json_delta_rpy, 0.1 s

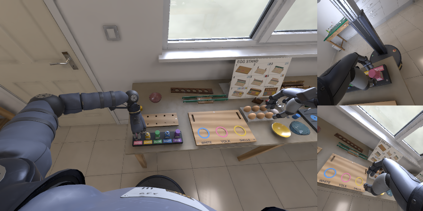R 439 -381 1142, 0 0 -100, 100 0 0, 29, tips 15 25 124, 23 69 125, 6 69 125, -10 40 66, -22 39 59. L 380 179 874, -1 3 -100, 90 43 0, 34, tips 15 -22 125, 24 -71 125, 6 -71 125, -10 -41 63, -21 -39 56. Base. Head 9 53. Camera 124 12 1505, 60 9 -79, 15 -99 0

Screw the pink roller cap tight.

{"left": {"position": {"x": -0.7, "y": 0.8, "z": -0.3}, "rotation": {"roll": 0.2, "pitch": 0.1, "yaw": 12.2}, "ring": {"ring_x": 0.3, "ring_y": 0.4, "ring_z": 1.0}}}
